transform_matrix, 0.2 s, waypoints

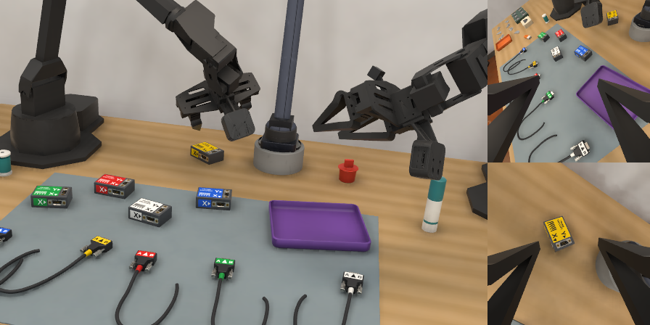R 45 -122 92, -60 -14 -79, -52 82 25, 66. L 325 108 202, -25 -77 -58, -76 53 -37, 66. Camera 1203 120 522, -91 -14 -40, -18 98 6
right matrix: -0.613 -0.516 -0.599 0.045 -0.556 0.820 -0.138 -0.122 0.562 0.248 -0.789 0.092; gripper: 0.066
left matrix: -0.598 -0.761 -0.253 0.325 -0.350 0.531 -0.772 0.108 0.721 -0.373 -0.584 0.202; gripper: 0.066

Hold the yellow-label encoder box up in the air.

right matrix: -0.608 -0.523 -0.597 0.046 -0.561 0.815 -0.142 -0.120 0.561 0.249 -0.789 0.071
left matrix: -0.597 -0.761 -0.252 0.325 -0.352 0.531 -0.771 0.108 0.721 -0.372 -0.585 0.202
